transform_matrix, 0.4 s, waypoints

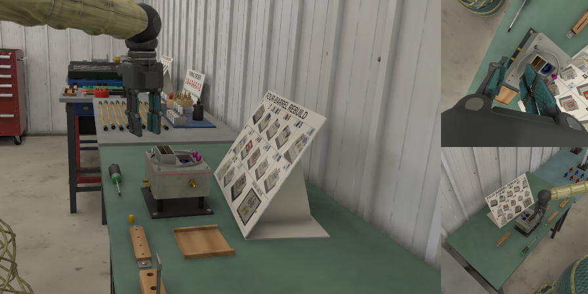R 619 47 198, 4 3 -100, 67 74 4, 33. Base. Camera 1010 -857 413, -21 94 -26, 97 24 6
matrix: -0.740 0.672 0.035 0.619 0.673 0.740 0.025 0.047 -0.009 0.042 -0.999 0.198; gripper: 0.033
base: 0.000 0.000 0.000

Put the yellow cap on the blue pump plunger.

matrix: -0.876 0.481 0.029 0.612 0.482 0.874 0.057 -0.031 0.002 0.064 -0.998 0.123
